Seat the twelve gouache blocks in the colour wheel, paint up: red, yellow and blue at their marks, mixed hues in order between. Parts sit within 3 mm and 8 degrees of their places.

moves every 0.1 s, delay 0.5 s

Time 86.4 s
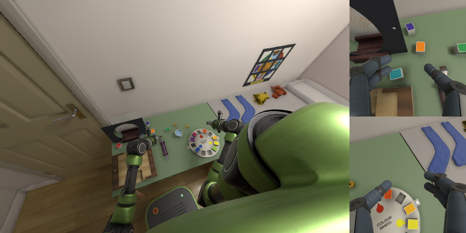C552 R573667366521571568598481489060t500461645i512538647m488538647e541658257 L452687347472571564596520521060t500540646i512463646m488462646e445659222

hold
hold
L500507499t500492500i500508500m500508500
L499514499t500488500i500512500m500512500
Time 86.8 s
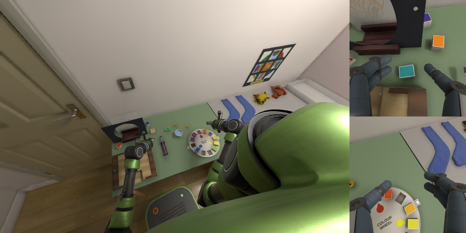C552 R573667366521570568598481489060t500461645i512538647m488538647e541658257 L445694345467571562594519529060t500540646i512463646m488462646e445659219

L499518499t500488500i500512500m500512500
L499515499t500495500i500503500m500503500
L500510499t500495499i500503500m500503500
L500505499t500496500i500503500m500503500
Lt500497500i500502500m500502500
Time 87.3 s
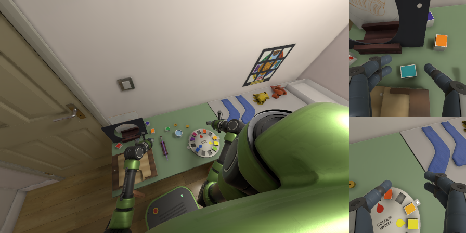C552 R573667366521570568598481489060t500461645i512538647m488538647e541658257 L444695345466571562594519529053t500536646i512466646m488465647e445659219

Lt500495499i500504499m500504499
Lt500499500i500501500m500501500
Lt500496499i500503500m500503500
Lt500496499i500503500m500504499
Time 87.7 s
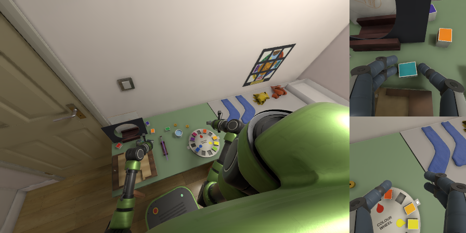C552 R573667366521570568598481489060t500461645i512538647m488538647e541658257 L444700345466571562594519529036t500527645i512474646m488473647e445659219

Lt500495499m500505499
L500495499i500503500
L500489499t500496499m500506499
L504479498500502500500
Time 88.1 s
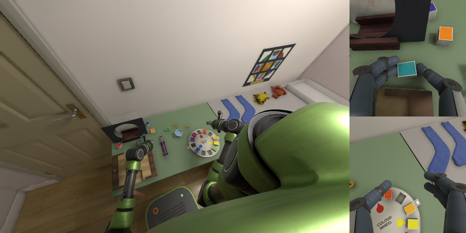C552 R573667366521570568598481489060t500461645i512538647m488538647e541658257 L444700345466571562594519529031t500524645i512477646m488475646e445659219

L510470497500506500500m500505499
L522468494500514500500t500497500i500499500
L537473491500523500500t500498500m500504499
L550483488500531500500t500499500i500498500
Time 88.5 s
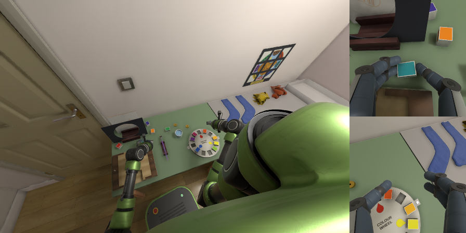C552 R573667366521570568598481489060t500461645i512538647m488538647e541658257 L444699345466571562594519529027t500522645i512480646m488476647e445659219

L560491486500537500500m500503499
L565496485500541500500
L568498485500543500500t500499500
L568499486500543500500i500499500
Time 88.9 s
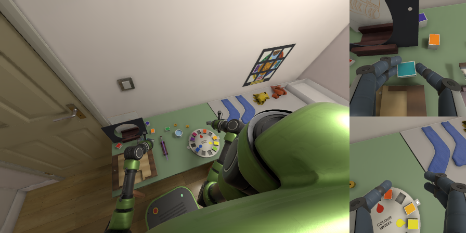C552 R573667366521570568598481489060t500461645i512538647m488538647e541658257 L450690344474571566597520517027t500522645i512480646m488476647e445659218

L569500486500543500500
L568500486500543500500t500498499
L569499486500543500500
L569499487500543500500i500501500
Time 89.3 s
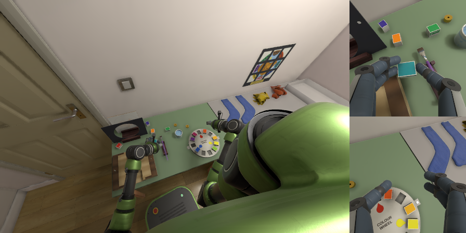C552 R573667366521570568598481489060t500461645i512538647m488538647e541658257 L471688339504571571595520475028t500523646i512479646m488476647e445659219

L569499487500543500500t500497499m500504499
L569499488500543500500t500495499i500503500m500505499
L569499487500543500500
L569499487500543500500
